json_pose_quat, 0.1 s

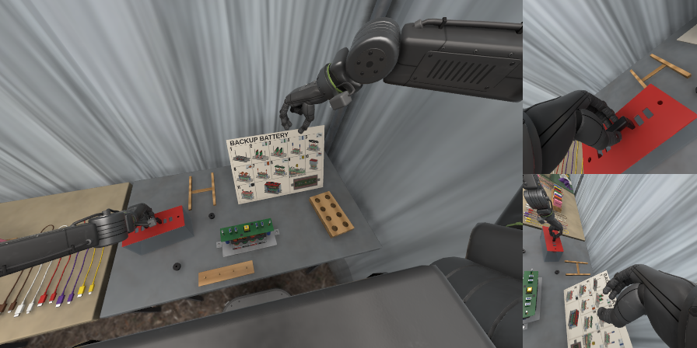R 465 -163 470, 0 1 -100, 71 71 0, 21, tips 13 23 104, 20 56 105, 5 57 105, -8 34 55, -18 33 50. L 449 318 152, 0 0 -100, -98 -18 0, 12, tips 13 -26 105, 20 -51 106, 5 -50 106, -8 -34 56, -18 -33 50. Base. Camera 127 -14 752, 59 -12 -80, -19 -98 0
{"right": {"position": [0.465, -0.163, 0.470], "rotation": [0.001, -0.382, -0.924, -0.003], "gripper": 0.021, "thumb": [0.013, 0.023, 0.104], "index": [0.020, 0.056, 0.105], "middle": [0.005, 0.057, 0.105], "ring": [-0.008, 0.034, 0.055], "little": [-0.018, 0.033, 0.050]}, "left": {"position": [0.449, 0.318, 0.152], "rotation": [0.000, -0.768, 0.640, -0.002], "gripper": 0.012, "thumb": [0.013, -0.026, 0.105], "index": [0.020, -0.051, 0.106], "middle": [0.005, -0.050, 0.106], "ring": [-0.008, -0.034, 0.056], "little": [-0.018, -0.033, 0.050]}, "base": [0.000, 0.000, 0.000]}

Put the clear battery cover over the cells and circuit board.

{"right": {"middle": [0.005, 0.056, 0.105], "little": [-0.018, 0.033, 0.049]}, "left": {"gripper": 0.000, "thumb": [0.014, -0.036, 0.102], "index": [0.019, -0.044, 0.104], "middle": [0.005, -0.045, 0.103], "ring": [-0.008, -0.034, 0.053], "little": [-0.017, -0.033, 0.048]}}
